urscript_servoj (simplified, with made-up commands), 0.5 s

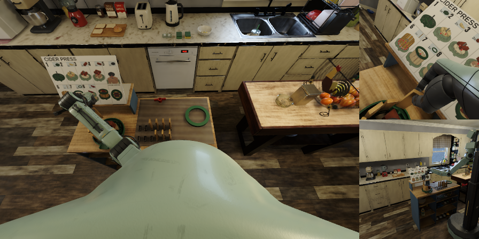R joints -53 38 70 -18 -73 28, 561 570 1043, 4 2 -100, 91 42 5, 0, tips 19 43 148, 22 67 150, 8 54 76, -14 52 67. Torso joints 780. Base. Camera 96 3 1743, 50 1 -87, 3 -100 0
servoj([-0.9312, 0.6645, 1.2198, -0.3209, -1.2681, 0.4939])
rq_move(255)
set_thumb([0.019, 0.043, 0.148])
set_index([0.022, 0.067, 0.150])
set_middle([0.008, 0.054, 0.076])
set_ring([-0.014, 0.052, 0.067])
set_torso([0.780])
set_base([0.000, 0.000, 0.0000])

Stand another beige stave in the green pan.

servoj([-0.9296, 0.6406, 1.1379, -0.3324, -1.1637, 0.5296])
set_thumb([0.021, 0.053, 0.145])
set_index([0.024, 0.056, 0.147])
set_base([0.000, 0.000, 0.0001])
